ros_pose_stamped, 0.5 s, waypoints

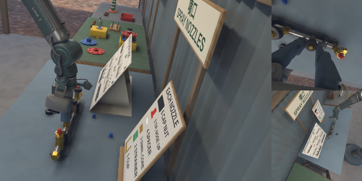R 589 -353 916, 0 -1 -100, -17 -99 1, 33. Base. Camera 580 -1077 1460, 29 83 -48, 96 -24 16
pose: {position: {x: 0.5890, y: -0.3529, z: 0.9160}, orientation: {x: 0.996, y: -0.085, z: 0.001, w: 0.007}}
gripper: {position: 0.0325}
base: {forward: 0.0000, left: 0.0000, turn_left: 0.000}

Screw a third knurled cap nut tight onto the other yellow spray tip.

pose: {position: {x: 0.5890, y: -0.3529, z: 0.9260}, orientation: {x: 0.996, y: -0.089, z: 0.002, w: 0.007}}
gripper: {position: 0.0437}
base: {forward: -0.0002, left: 0.0000, turn_left: 0.000}
